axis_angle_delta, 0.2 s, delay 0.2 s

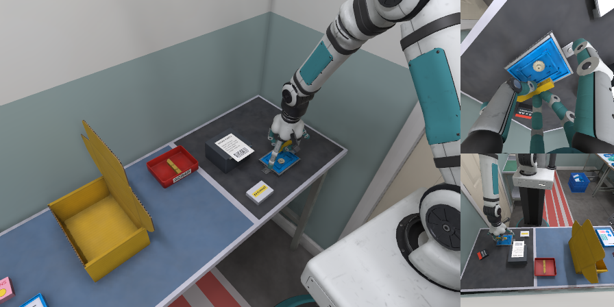R 581 -112 863, 14 -9 -99, 97 20 12, 10, tips 0 -14 146, 89 -29 145, 7 10 146, -7 10 146, -96 -32 142. Base. Camera 50 453 1582, 58 -39 -71, -52 -85 3

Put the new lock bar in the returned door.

position: 0.0 0.0 -2.5; rotation: -0.70 0.67 -0.25 1.0; gripper: 0.0; thumb: 0.0 1.3 -0.7; index: 0.0 0.0 0.0; middle: -0.2 -1.0 -0.5; ring: 0.2 -1.0 -0.5; little: -0.3 -0.1 -0.2
base: 0.0 0.0 0.0
